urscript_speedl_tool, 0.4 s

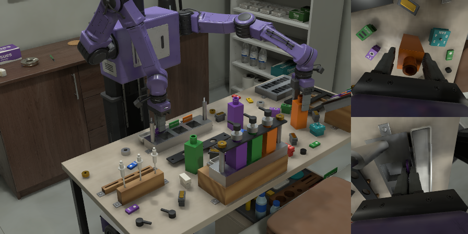R -100 866 1533, 0 100 0, -61 0 79, 8. L 474 822 1605, 0 100 0, 29 0 -96, 63. Base. Camera 926, -2 47 88, 100 5 0

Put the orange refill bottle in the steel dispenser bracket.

speedl(in_tool([-0.001, 0.000, 0.001, 0.00, 0.00, 0.00]), a=5) # right
rq_move(121) # right
speedl(in_tool([0.001, -0.001, 0.000, 0.00, 0.00, 0.00]), a=5) # left
rq_move(155) # left
set_base([0.000, 0.000, 0.000])
